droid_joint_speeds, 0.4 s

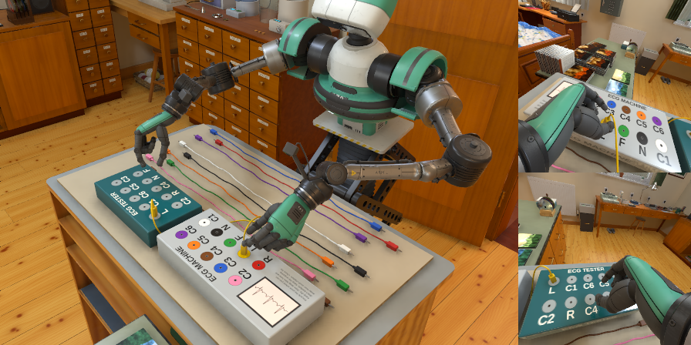R joints 71 40 -50 92 34 -73 80, 689 -189 955, 31 33 -89, 84 -53 9, 14, tips 15 26 124, 15 67 125, 7 43 74, -10 40 66, -21 39 59. L joints 79 53 -69 92 48 -43 96, 702 194 946, 39 -63 -68, -85 -53 0, 14, tips 15 -27 125, 15 -67 126, 6 -43 74, -10 -40 66, -21 -39 60. Torso joints 200. Camera 1235 738 1613, -60 -58 -55, -70 71 2

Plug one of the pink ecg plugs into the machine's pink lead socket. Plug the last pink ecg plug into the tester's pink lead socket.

[0.16, 0.35, -0.13, 0.24, 0.14, -0.43, -0.76, 0.85, 0.000, 0.000, 0.000, 0.000, 0.000, 0.000, 0.000, 0.000, 0.000, 0.000, 0.000, 0.000, 0.000, 0.000, 0.000, 0.33, 0.12, -0.02, 0.12, 0.30, -0.53, -0.61, 0.86, 0.000, 0.000, 0.000, 0.000, 0.000, 0.000, 0.000, 0.000, 0.000, 0.000, 0.000, 0.000, 0.000, 0.000, 0.000, 0.000]
